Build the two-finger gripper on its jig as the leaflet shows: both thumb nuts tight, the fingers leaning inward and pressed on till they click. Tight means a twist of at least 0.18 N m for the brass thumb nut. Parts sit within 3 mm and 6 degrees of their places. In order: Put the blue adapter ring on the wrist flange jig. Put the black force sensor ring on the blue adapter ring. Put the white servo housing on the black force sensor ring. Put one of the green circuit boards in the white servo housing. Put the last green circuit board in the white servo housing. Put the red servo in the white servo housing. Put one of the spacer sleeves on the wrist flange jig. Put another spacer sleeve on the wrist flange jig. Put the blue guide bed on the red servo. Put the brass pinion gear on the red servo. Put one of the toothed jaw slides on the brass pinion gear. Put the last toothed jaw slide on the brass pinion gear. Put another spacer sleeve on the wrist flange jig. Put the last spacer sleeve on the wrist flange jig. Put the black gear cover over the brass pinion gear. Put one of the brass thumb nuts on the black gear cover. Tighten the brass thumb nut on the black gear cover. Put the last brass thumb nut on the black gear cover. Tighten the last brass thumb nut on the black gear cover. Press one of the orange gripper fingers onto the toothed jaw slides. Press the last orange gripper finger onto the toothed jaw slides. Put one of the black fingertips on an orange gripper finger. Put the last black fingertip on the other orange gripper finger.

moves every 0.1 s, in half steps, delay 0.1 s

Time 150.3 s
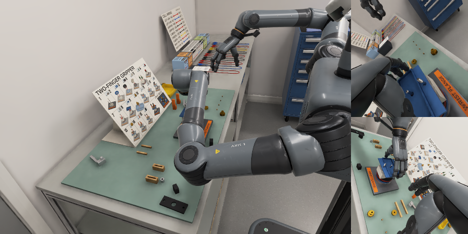C533 R551600504499600499404499473096t517487622i529606623m506607624r487540566e661558493 L508630462492600505465501406096t517520618i530387618m506387622r482391621e504604352

Lm500498498
R501502498t500510502i499493501m500497500 L500496500
R498516495500498500500t500515502i499487501m500491500 L500476500m500501500
R498530490t500517501i499485501m500488500 L499452497i500499500
R497536488499496502500t500513500i499487500m500488500 L493436481498498499500
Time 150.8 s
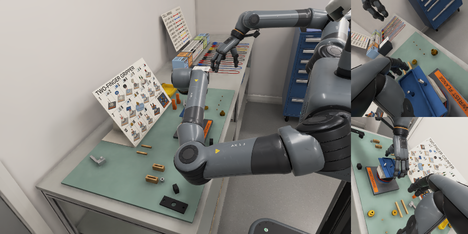C533 R551601503499600499404499472088t517496623i528598624m506603624r487540566e661558493 L508628463492600505465501406096t517522617i530386618m506383619r481384616e504603352

R497538488499496502500t500512500i499487500m500488500 L487432463498494499500
R496538485501496503500t500514500i499488500m500488500 L477446433499488497500
R496538485501496503500t500516500i499488500m500488500 L467466408499484497500
R495536487499496502500t500512500i499488500m500488500 L460478399499480497500
R496536485499496502500t500508500i500495500m500488500 L461484397497480496500
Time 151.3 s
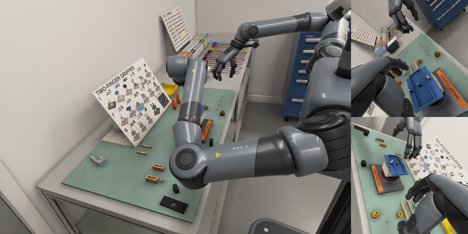C533 R550613500497600499405497469041t517521624i526575625m506581625r487540566e660558494 L502612446492600504475501403096t517522617i530385618m506384619r481384616e501599336

R497538488499496502500t500501500i500495500m500488500 L463488398497480496500
R499538488499496502500t500502500m500495500 L463490398497480496500
R497538488499496502500t500499500i500499500m500500499 L463490398497482496500
R495538487499496502500t500504499i500498499m500499499r500500499 L461490397497482496500e528480405
R495538487501496503500t500501500i500499500m500498500r500500501 L459490396497480496500
